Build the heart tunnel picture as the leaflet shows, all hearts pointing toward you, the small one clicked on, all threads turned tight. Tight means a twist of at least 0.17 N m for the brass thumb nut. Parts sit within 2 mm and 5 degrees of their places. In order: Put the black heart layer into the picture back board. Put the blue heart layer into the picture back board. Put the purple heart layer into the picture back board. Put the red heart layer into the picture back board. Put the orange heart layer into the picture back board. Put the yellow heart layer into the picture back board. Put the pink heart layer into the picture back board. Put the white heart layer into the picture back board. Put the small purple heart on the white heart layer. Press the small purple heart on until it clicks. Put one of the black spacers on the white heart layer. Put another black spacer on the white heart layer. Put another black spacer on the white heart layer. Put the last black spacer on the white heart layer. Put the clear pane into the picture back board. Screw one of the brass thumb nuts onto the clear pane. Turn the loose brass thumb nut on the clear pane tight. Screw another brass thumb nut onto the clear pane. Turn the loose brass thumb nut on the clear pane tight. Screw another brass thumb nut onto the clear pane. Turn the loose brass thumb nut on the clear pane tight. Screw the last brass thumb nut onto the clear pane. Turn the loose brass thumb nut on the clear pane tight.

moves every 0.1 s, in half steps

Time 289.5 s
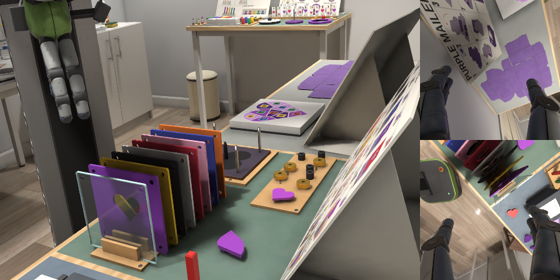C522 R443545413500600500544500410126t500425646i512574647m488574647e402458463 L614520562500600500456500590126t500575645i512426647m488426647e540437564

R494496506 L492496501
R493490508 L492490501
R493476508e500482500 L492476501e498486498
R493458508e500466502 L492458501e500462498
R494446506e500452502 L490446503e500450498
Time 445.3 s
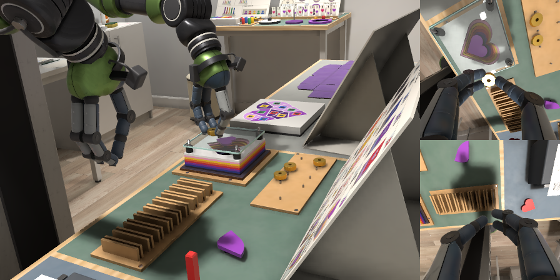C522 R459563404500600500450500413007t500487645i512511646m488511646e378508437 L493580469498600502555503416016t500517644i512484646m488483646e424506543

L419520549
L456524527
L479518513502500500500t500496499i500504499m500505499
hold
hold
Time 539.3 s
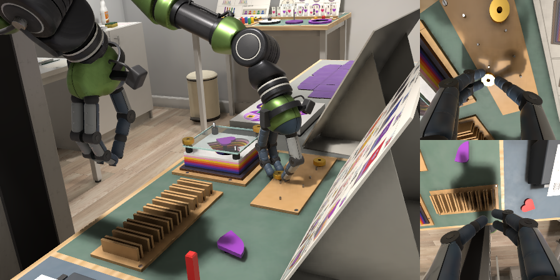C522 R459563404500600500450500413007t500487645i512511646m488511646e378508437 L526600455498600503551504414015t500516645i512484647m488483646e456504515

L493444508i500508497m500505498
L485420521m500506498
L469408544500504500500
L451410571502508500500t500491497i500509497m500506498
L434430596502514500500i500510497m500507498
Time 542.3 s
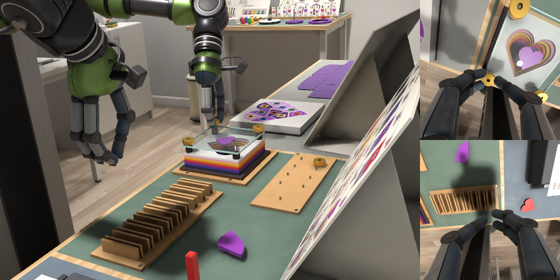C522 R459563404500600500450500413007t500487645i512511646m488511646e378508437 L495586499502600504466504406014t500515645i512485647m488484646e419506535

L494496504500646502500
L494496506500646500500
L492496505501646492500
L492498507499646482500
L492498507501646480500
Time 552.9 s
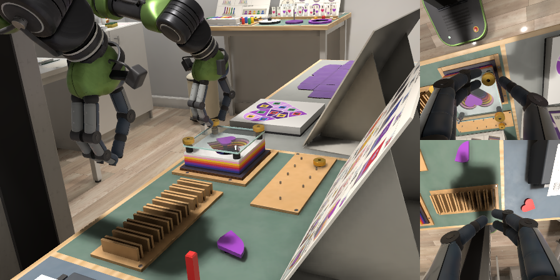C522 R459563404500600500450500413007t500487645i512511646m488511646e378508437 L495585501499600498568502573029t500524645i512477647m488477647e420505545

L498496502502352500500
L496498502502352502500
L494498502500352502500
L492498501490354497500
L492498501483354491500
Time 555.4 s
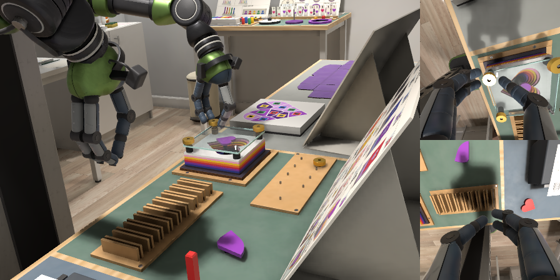C522 R459563404500600500450500413007t500487645i512511646m488511646e378508437 L495586500493600505564508424030t500524645i512477647m488477647e411504540

hold
Lt500497501i500505500m500505500
Lt500489501i500512500m500512500
Lt500494500i500506500m500505500
Lt500494498i500505498m500505498
Lt500490495i500507497m500508497
Lt500485493i500512495m500512495
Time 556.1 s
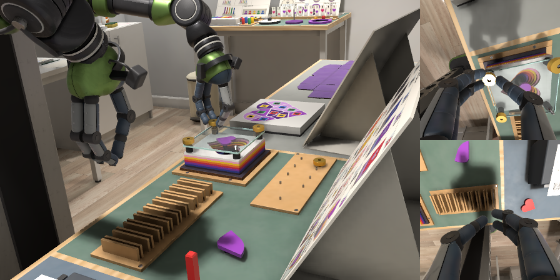C522 R459563404500600500450500413007t500487645i512511646m488511646e378508437 L495586500493600505564508424015t500517645i512485646m488484646e411504541

L498498502500504498500i500511496
L498496502496524496500t500485494i500511496m500512496
L496496502494550494500
L496496502492586493500
L494496500492616493500
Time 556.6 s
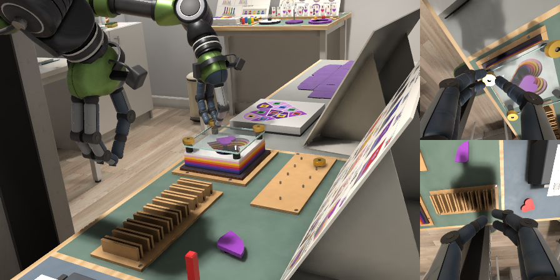C522 R459563404500600500450500413007t500487645i512511646m488511646e378508437 L495586500497600504537505407014t500517645i512486646m488486646e411504539

L496496500494638496500
L494496500496646498500
L494496500498648500500
L494496502498648502500
L496496502500646504500
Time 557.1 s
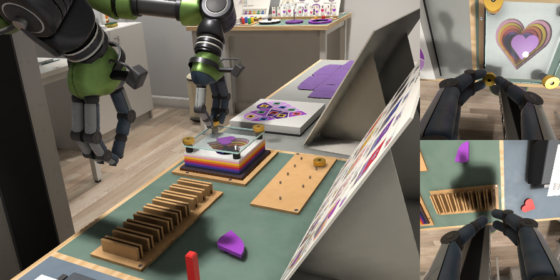C522 R459563404500600500450500413007t500487645i512511646m488511646e378508437 L495586500503600502438503422014t500517645i512486646m488486646e422507534

L494496504502646502500
L494496506503646492500
L492498505501646482500
L492498507499644478500
L493498508503644480500
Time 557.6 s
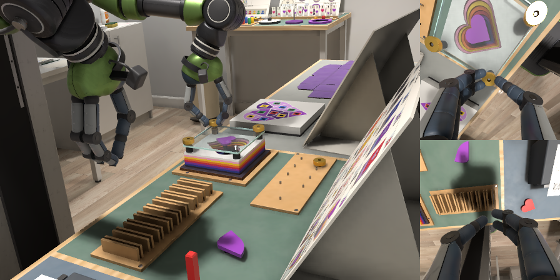C522 R459563404500600500450500413007t500487645i512511646m488511646e378508437 L494586501513599496402513515014t500516645i512484647m488485647e428507534

L497496508509646491500
L502496506514646501500t500487495i500513495m500513495
L504496504517646511500
L506496502521646515500
L506496502517646511500
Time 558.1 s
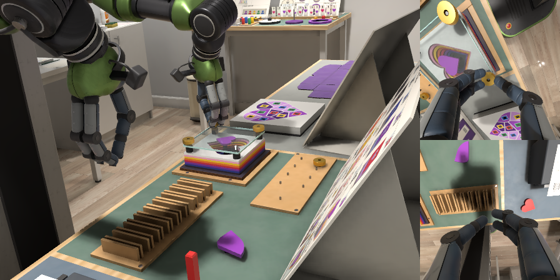C522 R459563404500600500450500413007t500487645i512511646m488511646e378508437 L495586501503600495466505594014t500516645i512484647m488484647e430508535

L504496502512646505500
L502496502506646500500
L502498502502646498500
L502498500500646498500
L502498500500646500500
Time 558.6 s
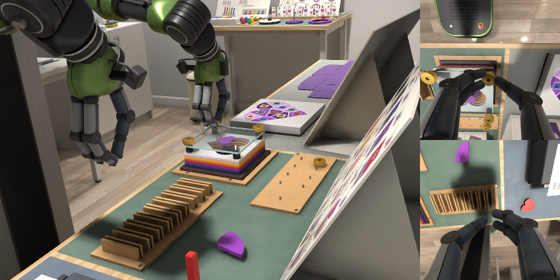C522 R459563404500600500450500413007t500487645i512511646m488511646e378508437 L495586501498600498565503576014t500516645i512485647m488484647e423506542

L500498500500648502500
L500498498500644504500
L500498498500624506500
L500498498499596508500
L500496500500558506500
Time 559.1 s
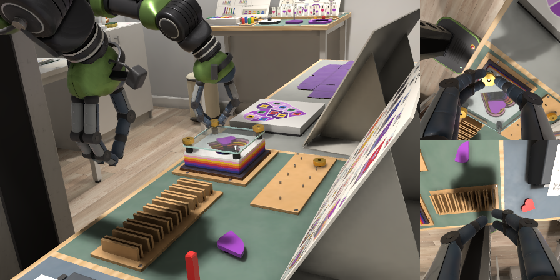C522 R459563404500600500450500413007t500487645i512511646m488511646e378508437 L495586500492600504600508496014t500516645i512485646m488485646e414504546

hold
hold
hold
hold
L498498502498496500500t500490496i500509496m500510496
L498498502498490498500t500497499i500503499m500503499
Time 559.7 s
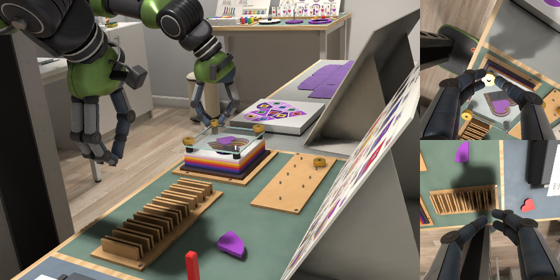C522 R459563404500600500450500413007t500487645i512511646m488511646e378508437 L496586500492600504599508489014t500516645i512485646m488485647e414504546

L498496502498474496500t500501500i500499500m500499500
L498496502497452492500t500502500i500498500m500498500
L498496504497416490500t500503500i500497500m500497500
L498498504495384490500t500504500i500496500m500497500
L500496504497364492500t500505500i500494500m500495500
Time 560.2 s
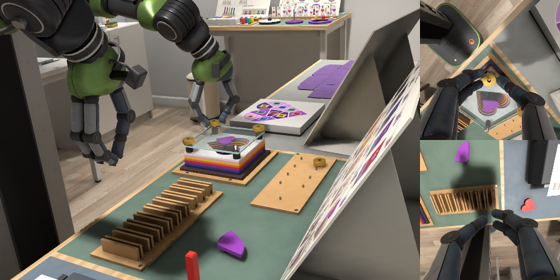C522 R459563404500600500450500413007t500487645i512511646m488511646e378508437 L495586501496600500595504530022t500520645i512482647m488481647e416504547

L500496502498356494500
L498496502502354498500t500502500m500498500
L496496502502352500500
L496498502502352502500
L494498502498352502500
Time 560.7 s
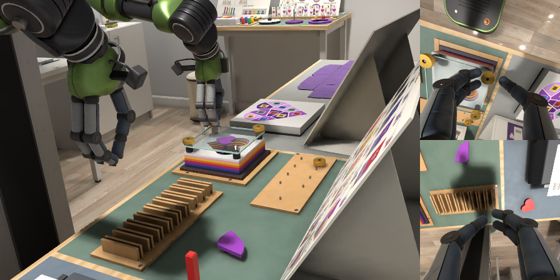C522 R459563404500600500450500413007t500487645i512511646m488511646e378508437 L495585501501600498521502598030t500524645i512477647m488477647e427507539

L492498501490354497500
L490498501483354491500
L490500501481354489500
L492500499481354491500
L496498498486354499500
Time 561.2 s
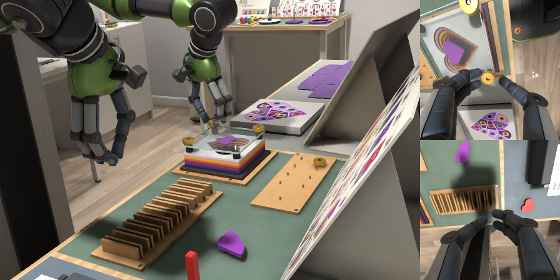C522 R459563404500600500450500413007t500487645i512511646m488511646e378508437 L494585501512599493426514565030t500524645i512477647m488477647e428507536

L498498496491354509500
L500498496497354520500
L502498496500354526500
L502498496499354522500
L500498498497354514500
